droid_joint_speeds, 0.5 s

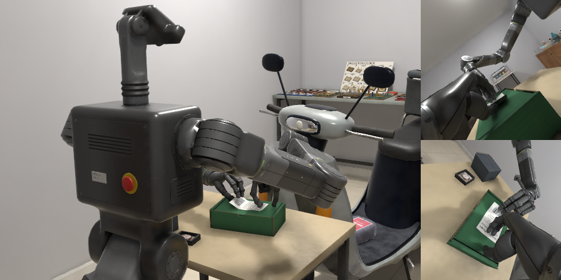R joints 61 26 -59 79 86 -81 -59, 490 -79 861, 4 -8 -100, -20 98 -9, 31, tips 15 24 124, 23 70 125, 6 70 125, -10 40 66, -21 39 60. L joints 58 28 -75 57 -21 74 72, 469 23 871, -17 -77 -62, 13 60 -79, 19, tips 14 -28 124, 23 -62 125, 6 -62 125, -10 -41 62, -21 -38 57. Torso joints 294. Base. Camera -787 -795 1407, 79 58 -22, 58 -81 -4

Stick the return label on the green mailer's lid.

[0.00, 0.00, 0.00, 0.01, 0.00, 0.00, 0.00, 0.67, 0.000, 0.000, 0.000, 0.003, -0.004, 0.000, 0.002, -0.004, -0.001, 0.000, 0.000, 0.000, 0.000, 0.000, 0.000, -0.02, 0.16, 0.02, 0.10, 0.01, 0.06, 0.00, 0.82, 0.004, -0.004, 0.001, 0.000, 0.000, 0.000, 0.000, 0.000, 0.000, 0.000, 0.000, 0.005, -0.001, -0.001, 0.002, 0.000, 0.000, 0.000, 0.000]
